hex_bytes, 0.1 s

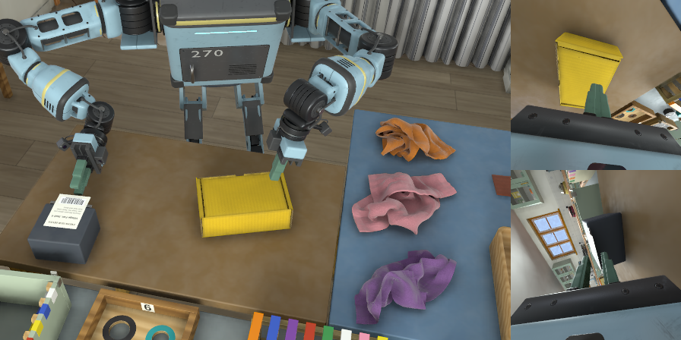R -405 950 904, -10 23 -97, 4 97 22, 21. L 67 888 895, -26 96 -11, 18 -6 -98, 0. Camera 1033, 2 70 72, 100 -2 0

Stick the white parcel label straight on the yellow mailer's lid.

8027FA86E815809807DA9800800800800800800FFF
